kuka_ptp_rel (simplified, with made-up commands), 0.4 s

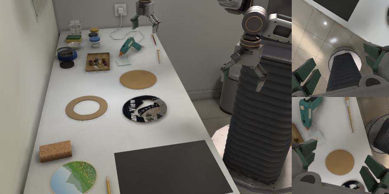R joints 117 4 93 118 68 74 60, 202 -671 963, 0 0 -100, -4 100 0, 112. L joints 89 14 -79 93 -91 101 -102, 503 -68 978, 0 0 -100, 0 -100 0, 112. Torso joints 264. Camera 1419 118 1505, -70 -45 -56, -54 84 -1

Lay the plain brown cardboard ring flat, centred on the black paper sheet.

R: PTP_REL {A1 -1.68, A2 -4.71, A3 6.10, A4 -6.03, A5 1.56, A6 -0.35, A7 0.20}
L: PTP_REL {A1 0.87, A2 8.36, A3 -0.63, A4 4.78, A5 1.63, A6 -0.51, A7 -3.37}
SET_torso({t1 -2.3})
